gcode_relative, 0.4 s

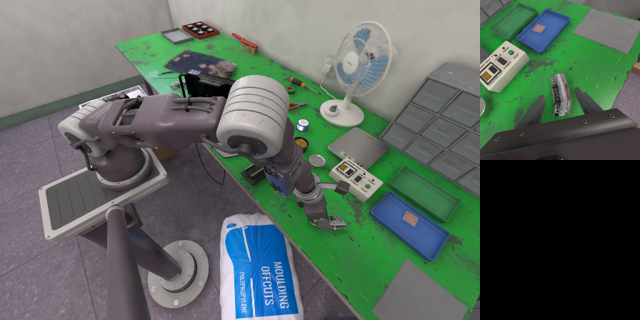R 513 -362 58, 39 -36 -85, -68 -74 0, 70. Camera 156 -400 631, 38 50 -78, 79 -61 0

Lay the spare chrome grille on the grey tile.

G91 G1 X13.1 Y-13.3 Z-30.1
